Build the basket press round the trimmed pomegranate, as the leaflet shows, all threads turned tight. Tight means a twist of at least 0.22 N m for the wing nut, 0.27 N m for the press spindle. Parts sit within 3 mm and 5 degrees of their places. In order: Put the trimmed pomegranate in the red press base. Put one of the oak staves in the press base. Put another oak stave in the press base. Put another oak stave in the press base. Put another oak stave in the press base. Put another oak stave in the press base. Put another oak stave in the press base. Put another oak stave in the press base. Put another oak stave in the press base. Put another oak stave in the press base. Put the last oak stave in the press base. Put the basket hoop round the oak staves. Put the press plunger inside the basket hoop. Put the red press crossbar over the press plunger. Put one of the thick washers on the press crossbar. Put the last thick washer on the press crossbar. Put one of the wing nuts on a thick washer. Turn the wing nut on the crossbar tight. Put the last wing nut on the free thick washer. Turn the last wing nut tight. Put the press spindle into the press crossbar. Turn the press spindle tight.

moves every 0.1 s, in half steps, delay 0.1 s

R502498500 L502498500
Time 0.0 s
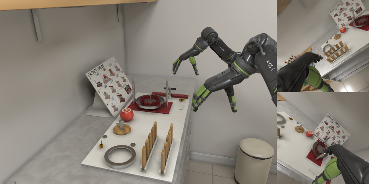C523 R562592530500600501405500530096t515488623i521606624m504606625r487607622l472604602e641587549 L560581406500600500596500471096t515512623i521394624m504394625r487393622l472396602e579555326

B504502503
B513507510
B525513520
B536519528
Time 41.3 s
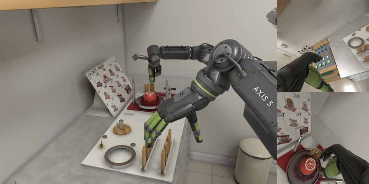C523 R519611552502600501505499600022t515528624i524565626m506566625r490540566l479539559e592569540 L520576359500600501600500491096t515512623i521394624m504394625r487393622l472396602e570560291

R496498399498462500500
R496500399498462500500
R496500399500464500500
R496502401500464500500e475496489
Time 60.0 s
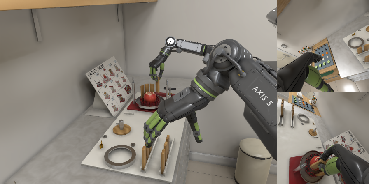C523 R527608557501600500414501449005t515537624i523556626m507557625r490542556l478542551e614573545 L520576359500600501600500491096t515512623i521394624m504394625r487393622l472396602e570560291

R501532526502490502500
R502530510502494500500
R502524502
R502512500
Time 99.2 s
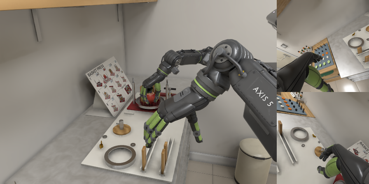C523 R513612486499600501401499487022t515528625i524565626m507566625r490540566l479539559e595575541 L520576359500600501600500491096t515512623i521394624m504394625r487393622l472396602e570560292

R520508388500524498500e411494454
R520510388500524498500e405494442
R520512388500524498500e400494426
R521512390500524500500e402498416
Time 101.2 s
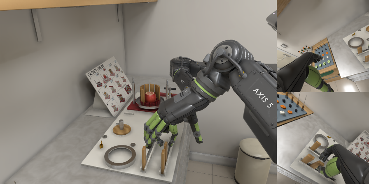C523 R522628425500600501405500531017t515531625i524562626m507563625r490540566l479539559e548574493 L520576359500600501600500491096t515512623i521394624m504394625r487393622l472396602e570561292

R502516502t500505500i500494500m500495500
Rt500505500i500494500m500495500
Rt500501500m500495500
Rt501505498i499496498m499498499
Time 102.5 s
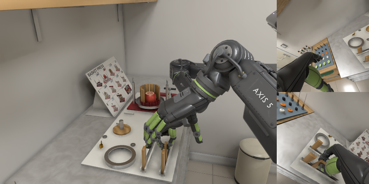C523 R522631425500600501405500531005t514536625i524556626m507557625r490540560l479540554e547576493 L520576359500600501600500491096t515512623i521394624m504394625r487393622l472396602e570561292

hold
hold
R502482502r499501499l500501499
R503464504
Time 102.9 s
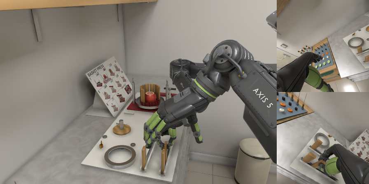C523 R522631425500600501405500531005t514536625i524556626m506557625r490541557l479541552e548576493 L520576359500600501600500491096t515512623i521394624m504394625r487393622l472396602e570561292

R503450514500502500500
R504448530500504500500r500501499
R504452562500506500500e525468554
R504460593500508500500
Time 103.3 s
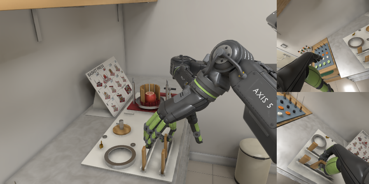C523 R522622428500600501405500533005t514536625i524556626m506557625r490542557l478542552e549572496 L520576359500600501600500491096t515512623i521394624m504394625r487393622l472396602e570561292

R503468609500508500500
R504474613500508500500
R506476611500508500500
R506480611500508500500e580496582
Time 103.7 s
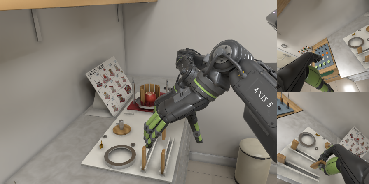C523 R523615450500600501408500538005t514536625i524556626m506557625r490542556l478542551e560569516 L520576359500600501600500491096t515512623i521394624m504394625r487393622l472396602e570560292

R504482611500508500500e587496577
R504484611502508500500e589500570
R506486613502508500500
R506486613500508500500
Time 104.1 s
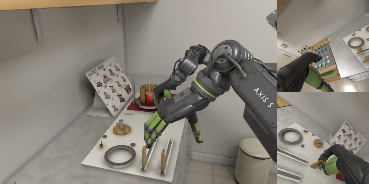C523 R524612474500600501410500544005t514536625i524556626m506557625r490542556l478542551e579568533 L520576359500600501600500491096t515512623i521394624m504394625r487393622l472396602e570560291

R504488611500508500500
R504488611500510500500
R504488613502510500500
R504490613502508502500
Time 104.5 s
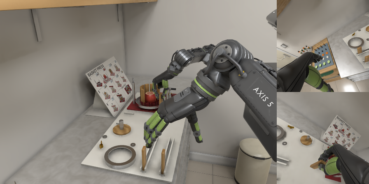C523 R525609499501600500413501549005t514536625i524556626m506557625r490542556l478542551e598571542 L520576359500600501600500491096t515512623i521394624m504394625r487393622l472396602e570560291

R504494611500508502500
R504496611500508500500
R503498607500508500500
R504500601500508502500
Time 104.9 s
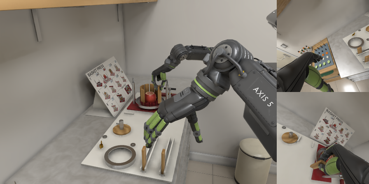C523 R526608524501600500416501554005t514536625i524556626m506557625r490542556l478542551e613573545 L520576359500600501600500491096t515512623i521394624m504394625r487393622l472396602e570560292

R505506587502508502500
R504510571502506500500
R502516549500504500500
R502522532500504502500
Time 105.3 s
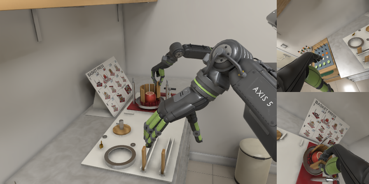C523 R527610544501600501419501559005t514536625i524556626m506557625r490542556l478542551e619575546 L520576359500600501600500491096t515512623i521394624m504394625r487393622l472396602e570560292

R503526514
R502522502
R504512497
hold
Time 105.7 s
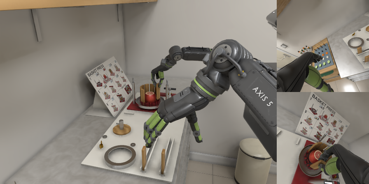C523 R527616548501600501420500560005t514536625i524556626m506557625r490542556l478542551e621575546 L520576359500600501600500491096t515512623i521394624m504394625r487393622l472396602e570560292

hold
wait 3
R501496496
hold
R501496496
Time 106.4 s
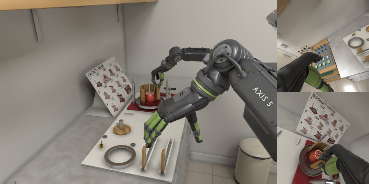C523 R527616548501600501420500560005t514536625i524556626m506557625r490542556l478542551e621575546 L520576359500600501600500491096t515512623i521394624m504394625r487393622l472396602e570560292

hold
hold
R500498500500506500500
R498498500500512502500
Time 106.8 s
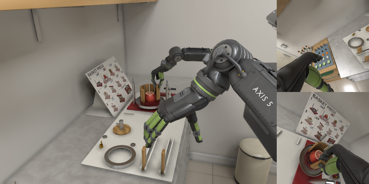C523 R527616548501600501420500560005t514536625i524556626m506557625r490542556l478542551e621575546 L520576359500600501600500491096t515512623i521394624m504394625r487393622l472396602e570560292

R500500500500510502500
R502504498
R502510498
R502516498
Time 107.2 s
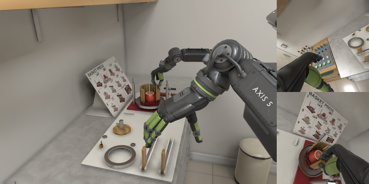C523 R526617548500600501424499565005t514536625i524556626m506557625r490542556l478542551e620575546 L520576359500600501600500491096t515512623i521394624m504394625r487393622l472396602e570560292

R502518498
R504518499
R504518499t504519493l500500499
R502518498
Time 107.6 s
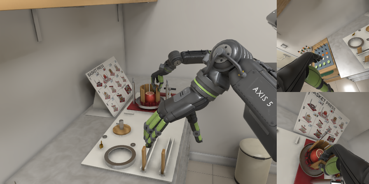C523 R526622548500600501424499565005t514536625i524556626m506557625r490542556l478542551e620576546 L520576359500600501600500491096t515512623i521394624m504394625r487393622l472396602e570560292

R502510498
hold
hold
Rt501509497i499495498m500496498
Rt499500500i500499500m500499500
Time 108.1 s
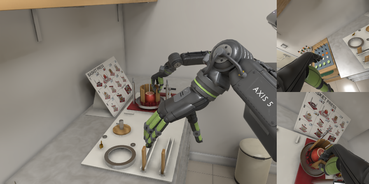C523 R526624548500600501424499565005t515537625i524556626m506557625r490543556l478542551e621576546 L520576359500600501600500491096t515512623i521394624m504394625r487393622l472396602e570560292

Rt500498500i500502500m500502500
Rt500496500i500504500m500504500
Rt501496500i500507500m500506500r500499502l500499501
Ri500506500m500504500r500497503l501498505
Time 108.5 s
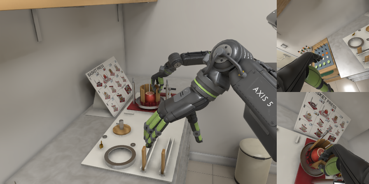C523 R526624548500600501424499565010t515534625i524558626m507559625r490543556l478542551e621576546 L520576359500600501600500491096t515512623i521394624m504394625r487393622l472396602e570560292

Rt500499500i500503500m500501500r500498506l501499504
Rr500499504l501498504
R502488500i500499499r500500503l501499504
R502474500r500500502l500500504
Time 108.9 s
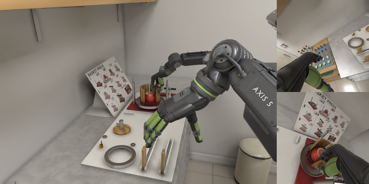C523 R526624548500600501424499565017t515531625i524563626m507562625r490540561l478540555e621576546 L520576359500600501600500491096t515512623i521394624m504394625r487393622l472396602e570560292

R501460496t500497500i500503500m500503500r500500502
R502452489r500500502
R498454468502496500500r500500502
R489464437502494500500r500500502e473488499 Le500502500
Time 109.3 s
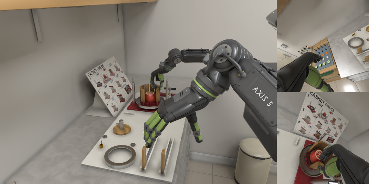C523 R526617547500600501424499565021t515529625i524565625m507564625r490540564l478539559e620576546 L520576359500600501600500491096t515512623i521394624m504394625r487393622l472396602e570560292

R484474411500492500500
R484482397500490500500
R484490391500490498500
R482494391500492498500
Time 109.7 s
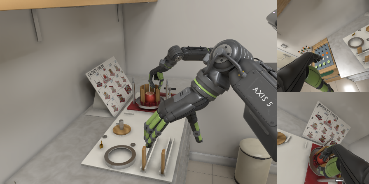C523 R523611530500600502420499560022t515528625i524566626m507565625r490540566l478540559e612573545 L520576359500600501600500491096t515512623i521394624m504394625r487393622l472396602e570560292

R482496391498492500500
R483498393498490500500
R483502393500490500500e425486474
R482502391500490500500
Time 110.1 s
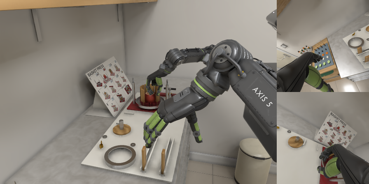C523 R518611507500600501416499555022t515528625i524566626m507565625r490540566l478540559e598572542 L520576359500600501600500491096t515512623i521394624m504394625r487393622l472396602e570560292

R483502393500492500500
R483504393500492500500
R481504394500490500500
R481506394498490500500e423490440
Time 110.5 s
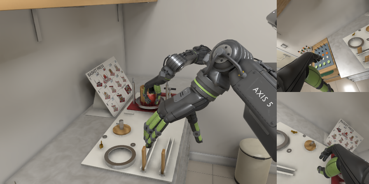C523 R514612483500600502413499549022t515528625i524566626m507565625r490540566l478540559e580570533 L520576359500600501600500491096t515512623i521394624m504394625r487393622l472396602e570560292

R483508393498492500500
R483508395500492500500
R483510395500490500500
R483510393498490500500e442498422
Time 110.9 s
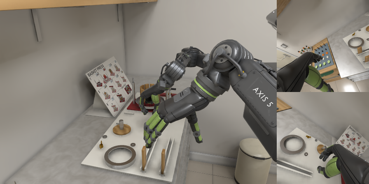C523 R509614460500600501410500543022t515528625i524566626m507565625r490540566l478540559e563569519 L520576359500600501600500491096t515512623i521394624m504394625r487393622l472396602e570560291

R483512395498490500500
R484514397500490500500
R484520399500492500500
R483526405498492500500
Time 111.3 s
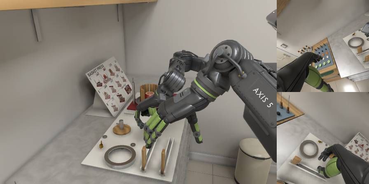C523 R504617437500600501407500536022t515528625i524566626m507565625r490540566l478540559e551569500 L520576359500600501600500491096t515512623i521394624m504394625r487393622l472396602e570560292

R487528427498492502500
R495528456e488510460
R498520482
R501506496498498500500
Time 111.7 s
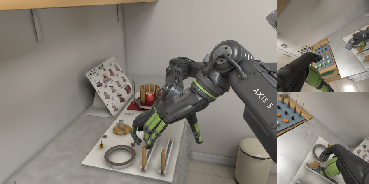C523 R501623420500600501405500532022t515528625i524566626m507565625r490540566l478540559e545573486 L520576359500600501600500491096t515512623i521394624m504394625r487393622l472396602e570560292

R502500502
R502498502500500500500
R502498502
hold
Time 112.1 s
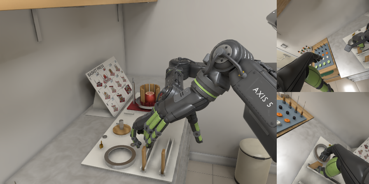C523 R501624419500600501405500531022t515528625i524566626m507565625r490540566l478540559e545573485 L520576359500600501600500491096t515512623i521394624m504394625r487393622l472396602e570560292

hold
hold
R503498505
R504498507
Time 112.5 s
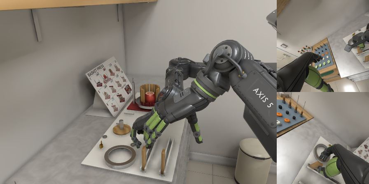C523 R501624419500600501405500531022t515528625i524566626m507565625r490540566l478540559e545573485 L520576359500600501600500491096t515512623i521394624m504394625r487393622l472396602e570560292

hold
hold
hold
R500512502
R500524502t500507500i500494500m500495500
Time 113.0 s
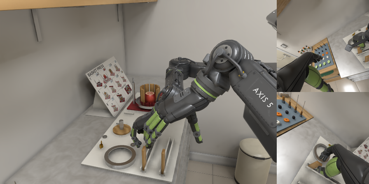C523 R501624420500600501405500531022t515528625i524566626m507565625r490540566l478540559e545573486 L520576359500600501600500491096t515512623i521394624m504394625r487393622l472396602e570560292

R502530502
R502528502t500506500i499494500m500495500
R502516502t500506500i499494500m500495500
R502504502500498500500t500506500i500494500m500495500
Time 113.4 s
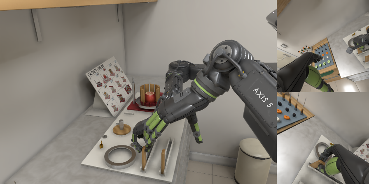C523 R501631420500600501405500531011t515534625i524560626m507560625r490540566l478540559e545577486 L520576359500600501600500491096t515512623i521394624m504394625r487393622l472396602e570560292

Rt500501500i500497500m500495500
R503498504t501508497i499496498m499497498
Rt502515494i498494497m499495497r500500497l501500498
Rt502521492i498492497m499494496
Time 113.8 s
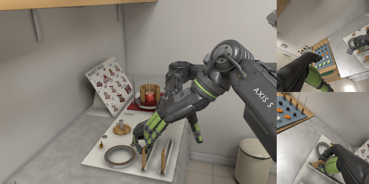C523 R501631420500600501405500530007t515535625i524556626m507557626r490540566l478540559e545577486 L520576359500600501600500491096t515512623i521394624m504394625r487393622l472396602e570560292

Rt502519493i499491497r500500497l501500497
Rm500492496r500500497
R502494502r500500497l500500498
R502482502i498491496r500500497l500500498
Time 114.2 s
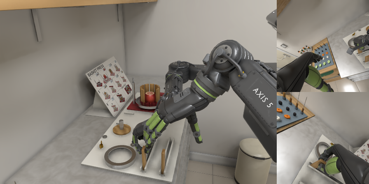C523 R501631420500600501405500530005t515537624i524557626m506558625r490540562l479540556e545577486 L520576359500600501600500491096t515512623i521394624m504394625r487393622l472396602e570560292

R503468504
R502456510500506500500r500501497l500501498
R504450522500512500500
R506454550500522500500l500501498e509470527
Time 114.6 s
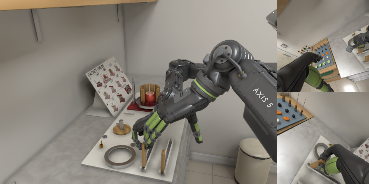C523 R501626421500600501405500532005t515537624i524556625m507558625r490540559l479540554e546574487 L520576359500600501600500491096t515512623i521394624m504394625r487393622l472396602e570560292

R507460578500530500500
R509466598500536500500r500501499l500501498
R511470604500538500500e524478556
R511478606500538500500e529462555
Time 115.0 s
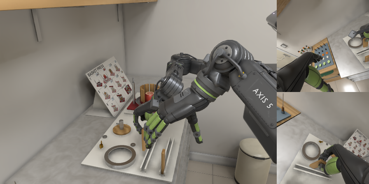C523 R502617436500600501414500551005t515537624i524556625m507558625r490541557l478541552e549569495 L520576359500600501600500491096t515512623i521394624m504394625r487393622l472396602e570561292

R509480604502538500500r499501499e536450556
R511484604502538500500e537462552
R511482604500538500500e538464547
R511486606500538498500e540472547
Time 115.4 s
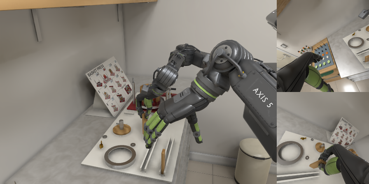C523 R504613458500600501432499573005t515537624i524556625m507558625r490542556l478542551e556561508 L520576359500600501600500491096t515512623i521394624m504394625r487393622l472396602e570560291

R509484606500538500500e541470543
R509486608502538500500e541478541
R509488606502538500500
R511490606500538500500e535494534
